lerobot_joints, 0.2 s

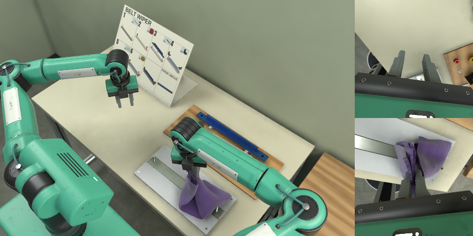R joints 101 22 -92 114 -80 96 -116, 454 -37 141, 2 -15 -99, 47 -87 14, 7. L joints 99 67 -87 115 -83 98 -76, 504 348 159, 0 1 -100, 82 -58 0, 36. Torso joints 585. Base. Camera 22 -373 1131, 45 42 -79, 67 -74 -1
{"right_j1.pos": 101.2, "right_j2.pos": 21.5, "right_j3.pos": -92.0, "right_j4.pos": 114.5, "right_j5.pos": -80.5, "right_j6.pos": 96.1, "right_j7.pos": -115.8, "right_grip.pos": 7, "left_j1.pos": 98.5, "left_j2.pos": 66.6, "left_j3.pos": -87.3, "left_j4.pos": 115.2, "left_j5.pos": -82.8, "left_j6.pos": 98.2, "left_j7.pos": -76.0, "left_grip.pos": 32, "t1.pos": 585.4, "forward.pos": 0.0, "left.pos": 0.0, "turn_left.pos": 0.0}

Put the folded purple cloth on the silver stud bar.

{"right_j1.pos": 100.4, "right_j2.pos": 14.9, "right_j3.pos": -95.4, "right_j4.pos": 110.6, "right_j5.pos": -81.6, "right_j6.pos": 97.0, "right_j7.pos": -103.4, "right_grip.pos": 5, "left_j1.pos": 98.6, "left_j2.pos": 66.6, "left_j3.pos": -87.3, "left_j4.pos": 115.2, "left_j5.pos": -82.8, "left_j6.pos": 98.2, "left_j7.pos": -76.0, "left_grip.pos": 32, "t1.pos": 585.4, "forward.pos": -0.1, "left.pos": -0.1, "turn_left.pos": 0.0}
